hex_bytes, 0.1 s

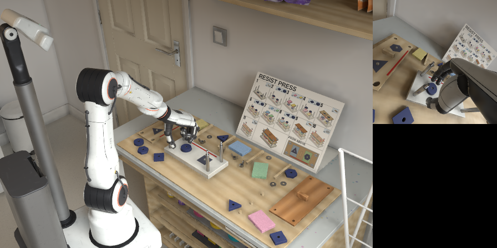R -84 1107 1512, 1 100 0, 83 -1 55, 54, tips 21 29 176, 34 105 178, 8 105 178, -14 60 84, -31 57 78. Base. Camera 1185, -3 56 83, 100 5 0

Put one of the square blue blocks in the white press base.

8167957E580A7EC92E98A800800800800800800800800800800800800800800800800800800
